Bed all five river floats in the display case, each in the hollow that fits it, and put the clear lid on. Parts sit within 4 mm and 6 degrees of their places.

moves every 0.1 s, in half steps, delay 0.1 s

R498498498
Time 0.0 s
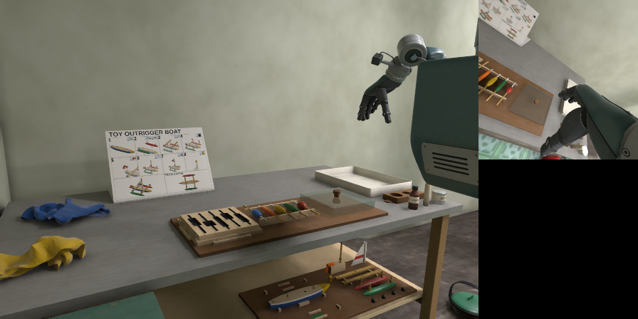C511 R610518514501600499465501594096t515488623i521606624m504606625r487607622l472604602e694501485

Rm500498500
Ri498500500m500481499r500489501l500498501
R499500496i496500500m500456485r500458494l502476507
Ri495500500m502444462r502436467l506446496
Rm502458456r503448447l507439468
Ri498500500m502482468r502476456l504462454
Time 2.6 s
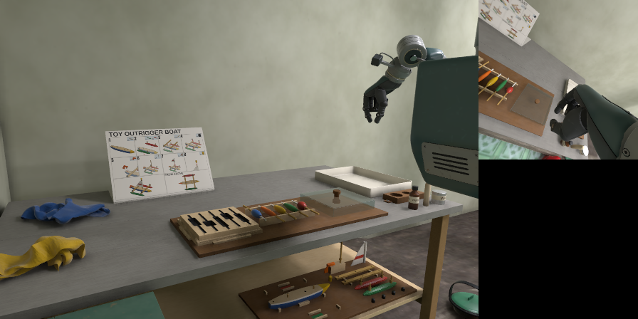C511 R609518513500600499465501594008t516530623i516562624m506543574r490540565l479539559e694502485

B503537520
B504549528
R493498495 B505557533
B505561534
B504560533
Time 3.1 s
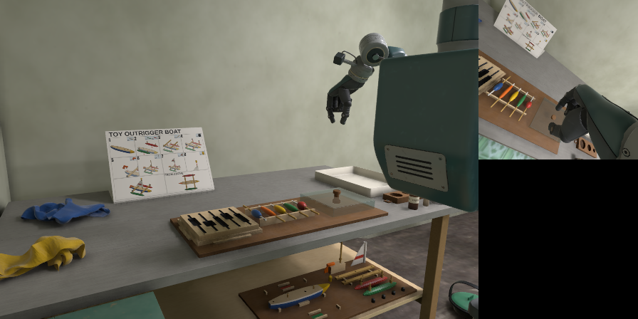C511 R574518505501600499457501590016t515525624i515568625m506543574r490540566l478539559e665501485

B504555531
B503547527
B503536521
B502522513
hold
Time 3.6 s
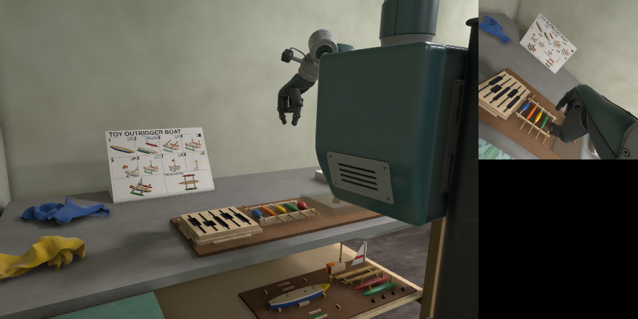C511 R538518493501600499448501585016t515525624i515568625m506543574r490540566l478539559e629502481

hold
B500500500
hold
R489500491498500500500
R488502486494500503500
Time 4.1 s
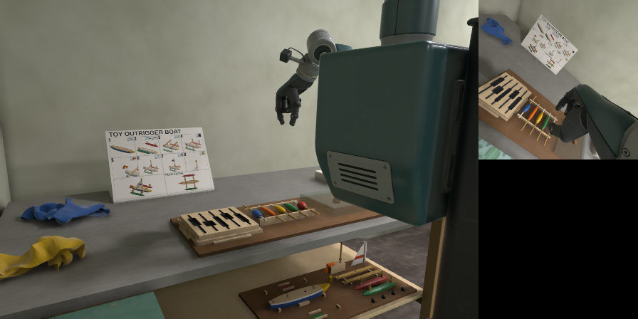C511 R537518492501600499448501585016t515525624i515568625m506543574r490540566l478539559e626502481

R494504487489502507500
R494506483485504508500e510500497
R489508476480506512500e508496497
R484508470474506513500e510498497
R480506465470508514500e510502499
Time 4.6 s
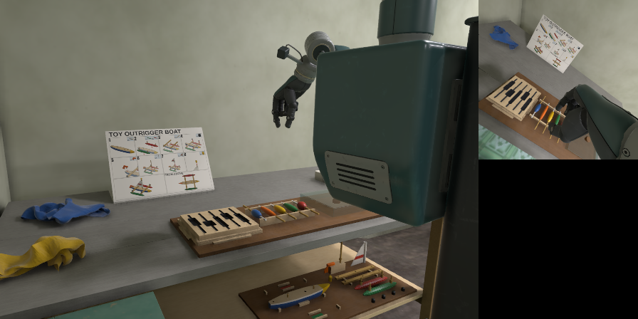C511 R534520488493599485450509586016t515525624i515568625m506543574r490540566l478539559e626502480

R479504461466510518500e510500497
R479502457459512519500e517502496
R480496453453516520500e517502494
R478492451447520520500e515502496
R474486450443522519500e513502496
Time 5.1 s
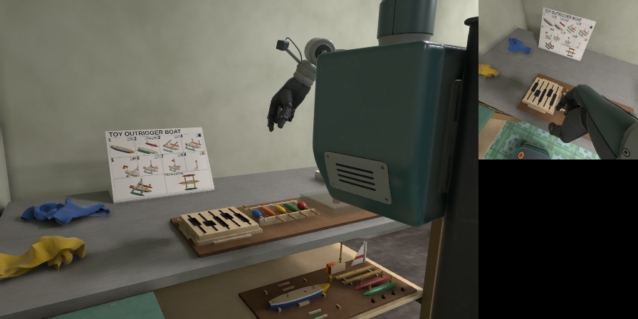C511 R528520476473584453457533584016t515525624i515568625m506543574r490540566l478539559e628502479

R474476452437524520500e515502494
R475466455431528520500e519502492
R477458459425532517500e519502492
R476450467420534514500e519504492
R477440477412536513500e517502492
